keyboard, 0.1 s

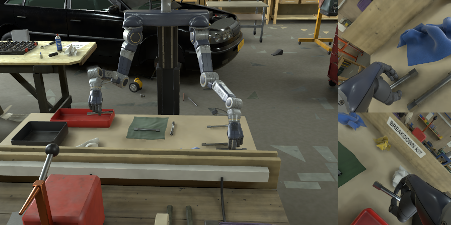R -402 810 1706, 0 100 0, 12 0 -99, 3, tips 17 33 107, 18 58 108, 6 45 63, -10 43 56, -22 42 51. L 313 909 1483, 0 100 0, 6 0 100, 34, tips 15 -22 124, 24 -71 125, 7 -71 125, -10 -40 66, -21 -39 59. Base. Camera 1744, 0 43 90, 100 1 0

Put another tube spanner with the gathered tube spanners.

R> x3 L> x2 thumb 0 -2 0 index 1 2 0 middle 0 3 0
